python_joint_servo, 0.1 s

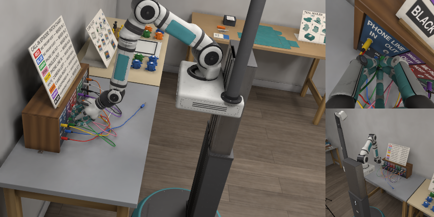R joints -19 52 120 22 -40 104, 617 129 142, 73 0 -68, -21 -95 -22, 15, tips 0 -16 145, 13 -4 144, 8 12 144, -9 13 145, -15 -5 145. Torso joints 908. Camera 221 1493 1169, 0 -84 -55, -99 -8 13
arm.servo_j([-0.330, 0.909, 2.103, 0.376, -0.697, 1.820])
arm.gripper.move(0.015)
arm.move_thumb(0.000, -0.016, 0.145)
arm.move_index(0.013, -0.004, 0.144)
arm.move_middle(0.008, 0.012, 0.144)
arm.move_ring(-0.009, 0.013, 0.145)
arm.move_little(-0.015, -0.005, 0.145)
torso.move(0.908)

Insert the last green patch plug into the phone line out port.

arm.servo_j([-0.327, 0.905, 2.098, 0.377, -0.689, 1.816])
arm.gripper.move(0.021)
arm.move_thumb(0.000, -0.019, 0.146)
arm.move_index(0.018, -0.006, 0.146)
arm.move_middle(0.011, 0.015, 0.147)
arm.move_ring(-0.012, 0.016, 0.147)
arm.move_little(-0.019, -0.006, 0.147)
